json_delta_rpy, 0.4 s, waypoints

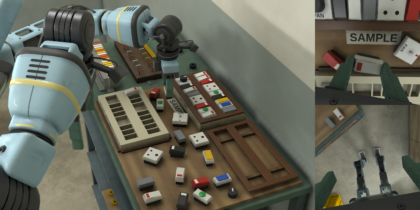R 428 -62 359, 0 0 -100, 0 -100 0, 110. L 572 441 93, 0 0 -100, 21 -98 0, 44. Base. Camera 628 -751 934, -6 79 -60, 100 6 -2

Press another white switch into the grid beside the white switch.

{"right": {"position": {"x": 0.0, "y": 0.0, "z": 0.1}}, "left": {"position": {"x": -39.4, "y": 7.8, "z": -0.8}, "rotation": {"roll": 0.1, "pitch": -0.1, "yaw": -26.4}, "grip": 0.31}}
